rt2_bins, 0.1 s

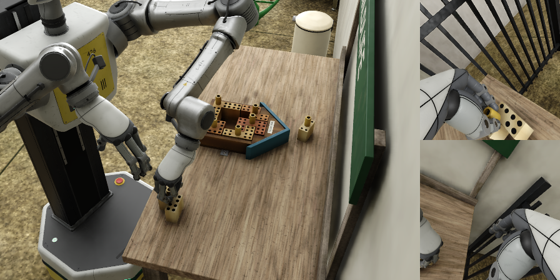R 516 -226 311, 0 0 -100, 100 0 0, 104, tips 9 -10 133, 25 112 135, 7 113 135, -11 113 131. L 524 -103 68, 0 0 -100, 0 100 0, 11, tips 16 -37 134, 25 -65 136, 7 -65 135, -11 -40 67. Camera 1049 -650 994, -42 58 -70, 82 58 -1

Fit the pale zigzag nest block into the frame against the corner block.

0 128 128 128 128 128 128 0 128 128 128 128 128 128 128 128 128 128 128 128 127 132 139 128 128 128 255 128 128 128 128 128 128 128 128 128 128 128 128
